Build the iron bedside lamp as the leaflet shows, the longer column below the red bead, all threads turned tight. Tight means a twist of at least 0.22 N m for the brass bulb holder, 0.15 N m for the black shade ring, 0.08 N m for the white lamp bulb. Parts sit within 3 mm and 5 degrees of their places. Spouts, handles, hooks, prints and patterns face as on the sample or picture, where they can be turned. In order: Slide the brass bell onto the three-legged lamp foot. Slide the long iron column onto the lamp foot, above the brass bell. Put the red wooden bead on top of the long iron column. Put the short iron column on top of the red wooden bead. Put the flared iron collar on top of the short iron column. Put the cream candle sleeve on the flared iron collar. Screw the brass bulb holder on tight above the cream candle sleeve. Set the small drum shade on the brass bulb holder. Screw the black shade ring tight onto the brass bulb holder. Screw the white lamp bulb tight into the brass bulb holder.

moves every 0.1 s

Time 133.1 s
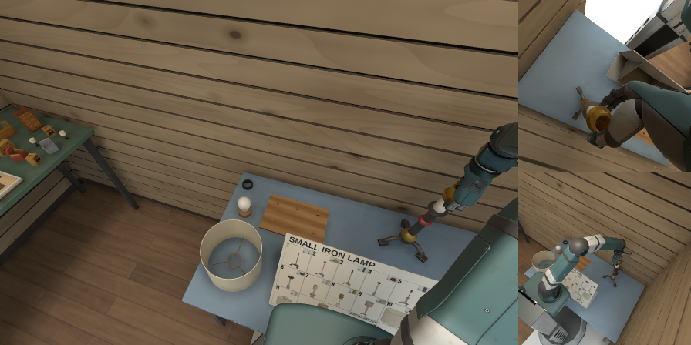C550 R648647354531580551458560432052t515512624i524579625m506580625e589549289

hold
Ri500503500
hold
R500501500500499500500
R500501500500493500500i500501500
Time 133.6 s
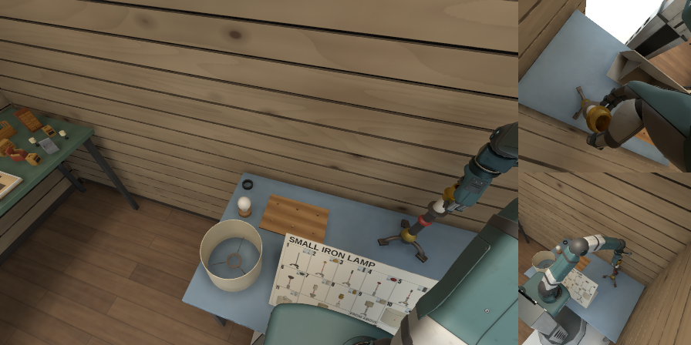C550 R648647354531580552459560432058t515510624i524582625m506583625e589549288

R502501499500484500500
R504501499500469500500
R505501499500456500500
R506501500500449500500
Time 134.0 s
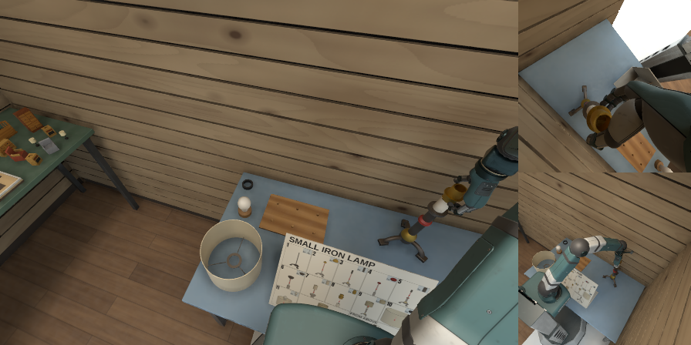C550 R649647354507580560491560421058t515510624i524583625m506583625e590549288

R506501500500446500500
R505501501500445500500
R505501503500445500500
R504501505500445500500
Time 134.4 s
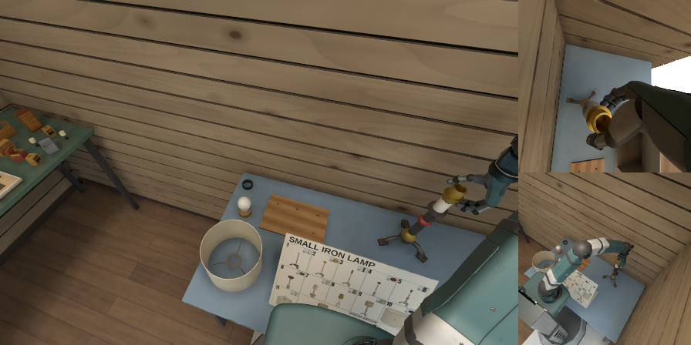C550 R649647354461580546551560439058t515510624i524583625m506583625e595552288

R503502505500444500500
R502501505500444500500
R501501506501445500500
R500501506501445500500
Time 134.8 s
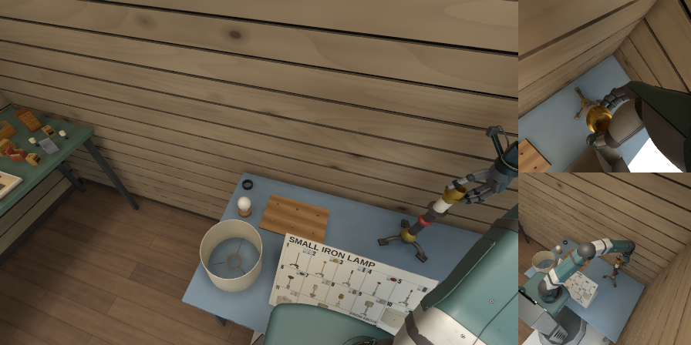C550 R650647355440580502580560497058t515510624i524583625m506583625e599558292

R498501506500444500500
R497501505500444500500
R497501505500445500500
R495501504500445500500
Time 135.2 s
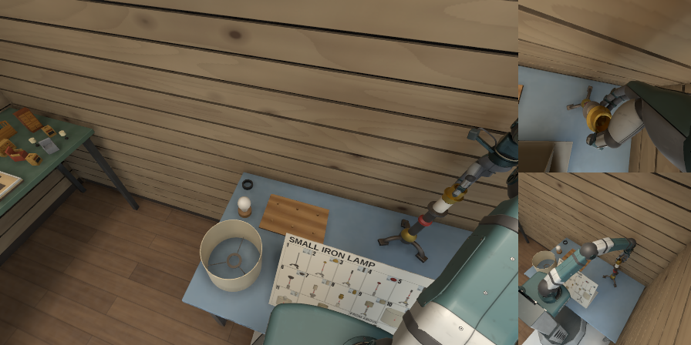C550 R649647355457580457556560556058t515510624i524583625m506583625e600563297

R495501503500445500500
R494502501500445500500
R494502500500445500500
R494501499500444500500
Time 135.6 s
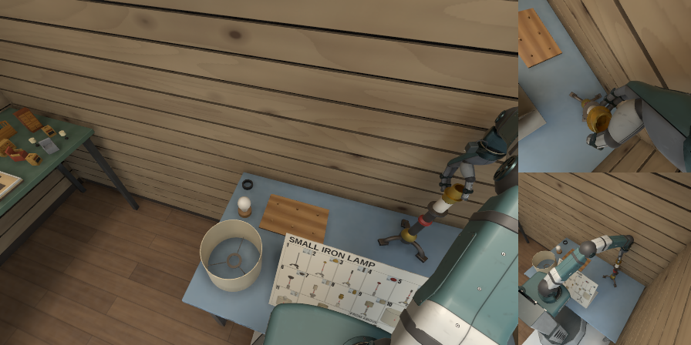C550 R649647355502580440497560580058t515510624i524583625m506583625e597563299

R494500498500444500500
R495500497500445500500
R496501496500445500500
R496501495500444500500
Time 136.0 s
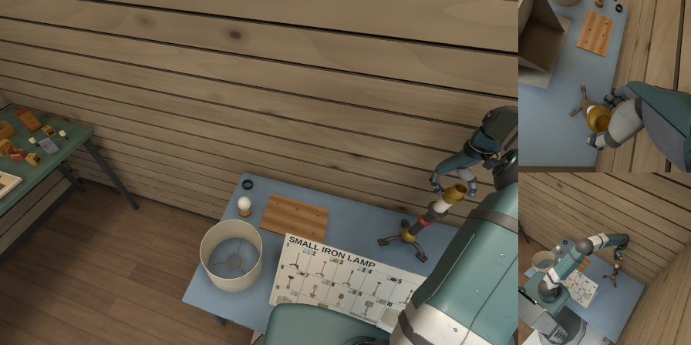C550 R648647355546580461439560552058t515510624i524583625m506583625e593558298

R497501495500444500500
R499501494499445500500
R500501494499445500500
R502501494500447500500
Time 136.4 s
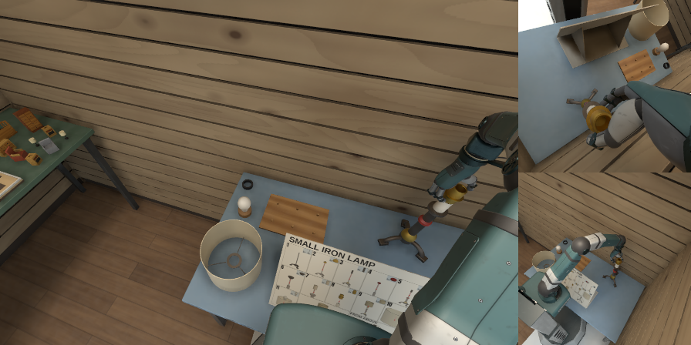C550 R648647355560580508421560490058t515510624i524583625m506583625e589552293

R502501495500451500500
R501501496500463500500
R501501498500476500500
R501501499499489500500
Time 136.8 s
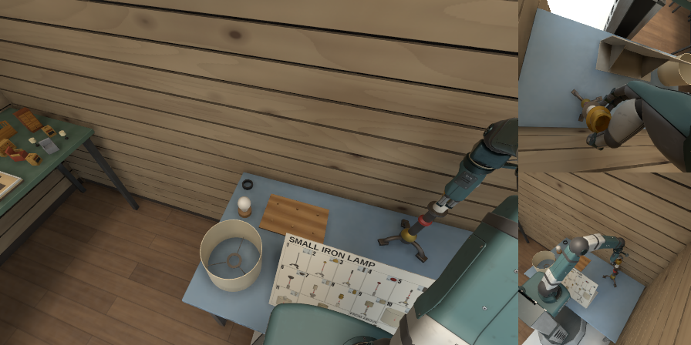C550 R648647354546580539439561449058t515510624i524583625m506583625e589549290

hold
R500501500500500500500
hold
Rt500505500i499495500m500495500
hold
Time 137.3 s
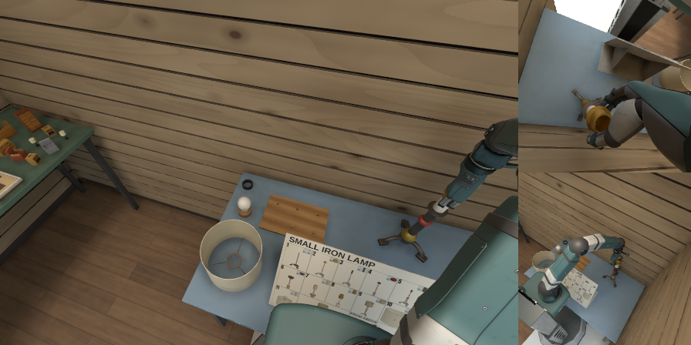C550 R648647354545580540440560447054t515512624i524581625m506581625e589549290

Rt500505500i500495500m500495500
Rt500499500i500495500m500495500
Rt500499500i501500500m500499500
Rt500506500i500499500m500498499
Rt501513499i499497500m500496499
Rt501516498i499493499m500494498
R500501500500501500500m500493498
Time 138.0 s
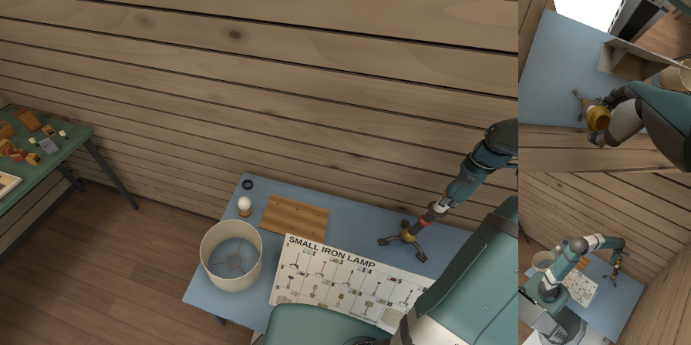C550 R648647354545580540440560447048t515515624i524577625m506578625e589549290

R499502501500507500500t501515498i499492499m500491498
R499501502500516500500
R498501503500531499500
R498502505501544499500
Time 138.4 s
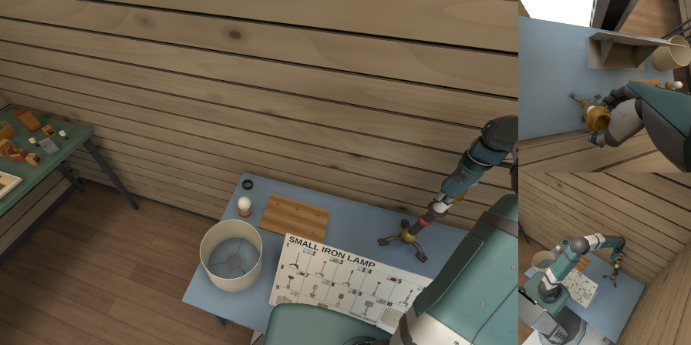C550 R648647354556580522425560470048t515515624i524576625m507578625e589551292

R499502506501551499500
R500502506500554499500
R502501506500555499500
R503501506501556499500
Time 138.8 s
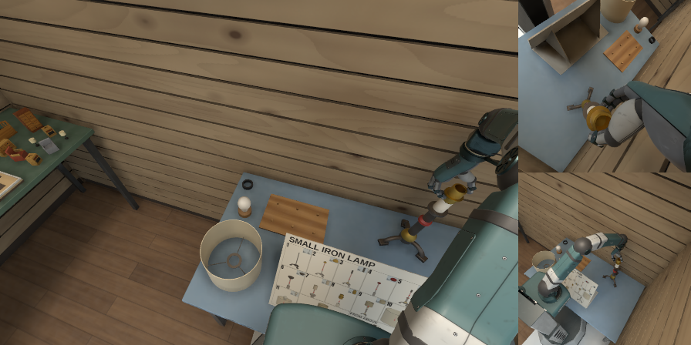C550 R648647355554580474427560532048t515515624i524576625m507578625e591556296

R504502505501556499500
R505502504501555499500
R506502503500555499500
R506502502500556500500
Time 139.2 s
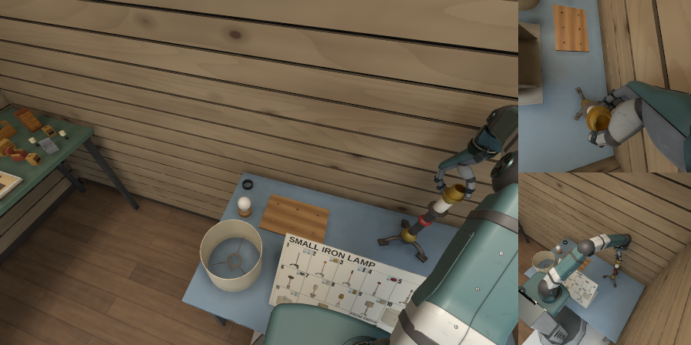C550 R649647356519580443475560576048t515514624i524576625m507578625e595561299

R507502500500556500500
R507501499500556500500
R506502498500555500500
R506502496500555500500
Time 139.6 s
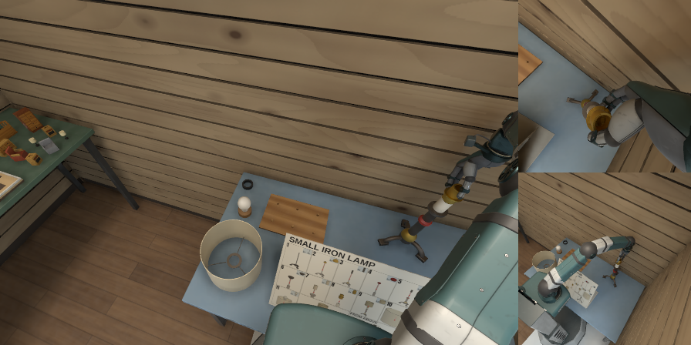C550 R649647356471580448539560570048t515515624i524576625m507578625e599563298

R505501495500556500500
R504501495499556501500
R503502494499555501500
R501502493500555501500
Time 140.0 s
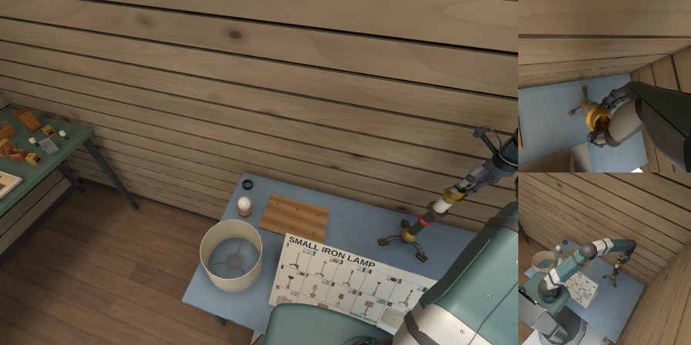C550 R650647355442580487578560519048t515514624i524576625m507578625e600560294

R500501493500556500500
R499502493499556501500
R498502494499555501500
R496501495499555501500
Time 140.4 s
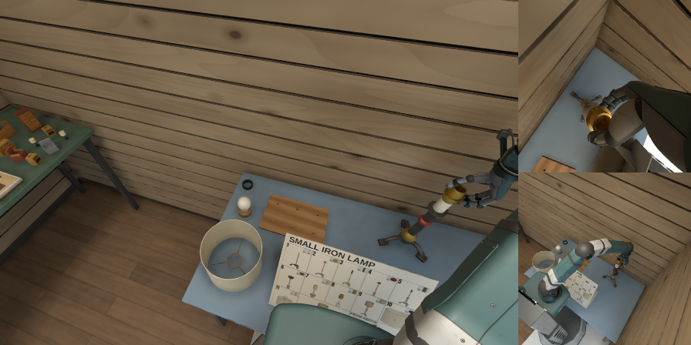C550 R650647354451580534566560455048t515514624i524576625m507578625e597554289

R495501495499555501500
R494502496499556501500
R494502498500556500500
R494501499500555500500
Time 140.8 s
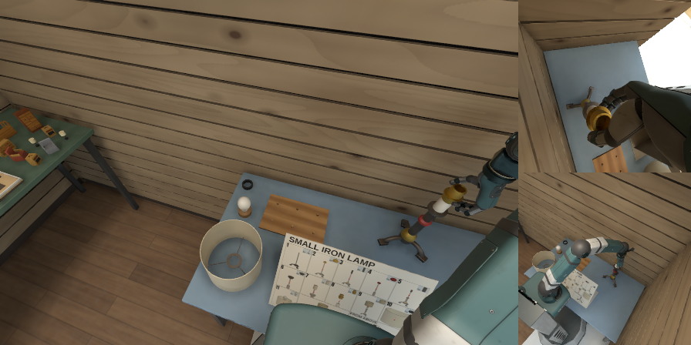C550 R649647354492580560512560421048t515514624i524576625m507578625e592550287

R494501500500553500500
R494502501500549500500
R496501502500537500500
R497501502500524500500
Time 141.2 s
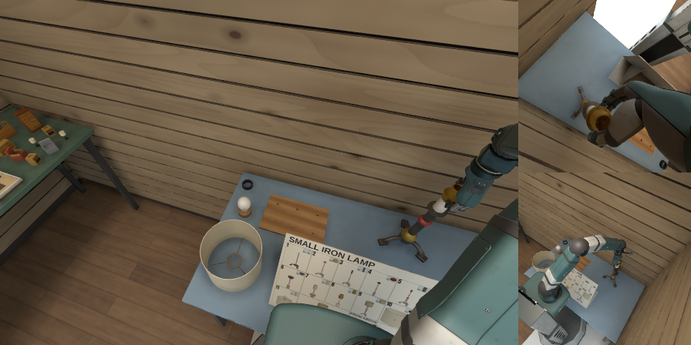C550 R648647354528580553462560429048t515514624i524576625m507578625e589549288

R499501501500512500500
hold
hold
R500501500501500499500t501511499i500496499m499493499
Rt500504500i500499500m500498500
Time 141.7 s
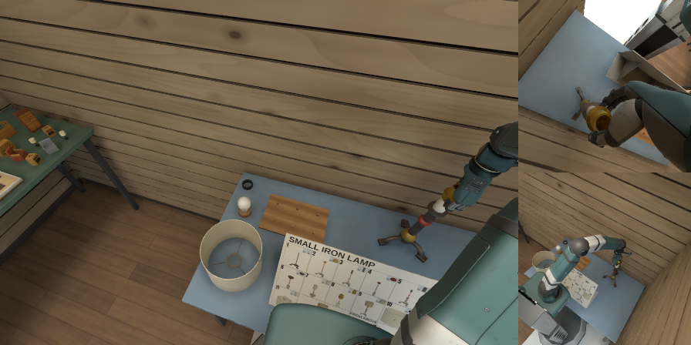C550 R648647354531580551458559432048t514514624i524576625m507578625e589549289

Rt500499500i500501500m500501500
Rt500497500i500503500m500503500
Rt500495500i500505500m500505500
Rt501488500i499515500m500512500
Rt501491500i499512500m500510500
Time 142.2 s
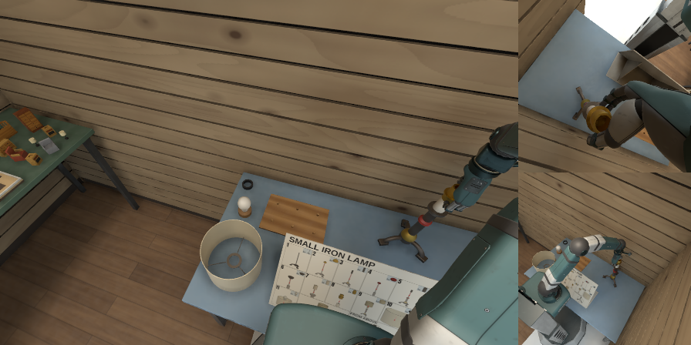C550 R648647354532580551458560432062t514508625i524584626m507584625e589549289

R500501500t501495500i500507500m500506500
hold
hold
R500501500501494499500t500501500
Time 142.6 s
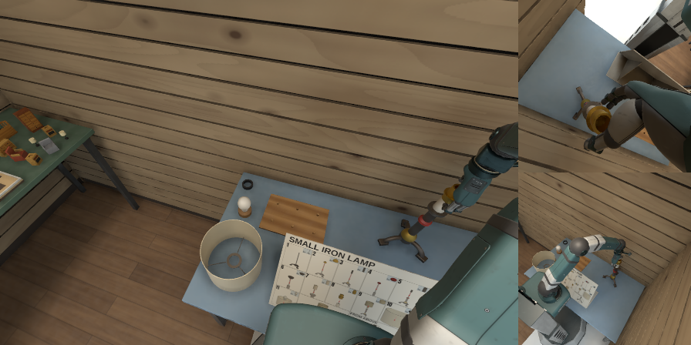C550 R648647354532580551458560432073t515503625i524591626m507590625e589549289

R501501499503486497500
R502501498505474494500
R503502497506464490500
R504501497506456487500
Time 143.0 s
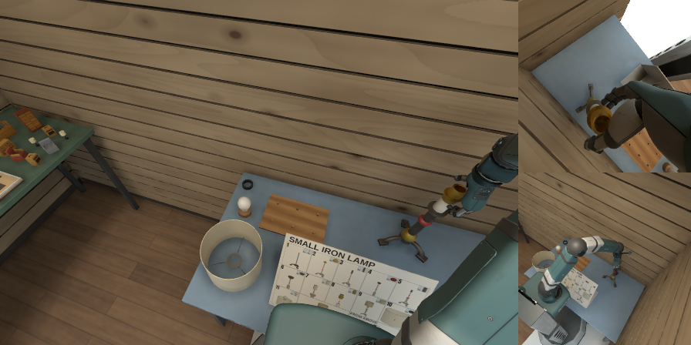C550 R649647354513573567497568427072t515503624i524591626m507590625e588546285

R504500498505452483500
R504500499503451481500
R503499500500452479500
R503499501498452477500
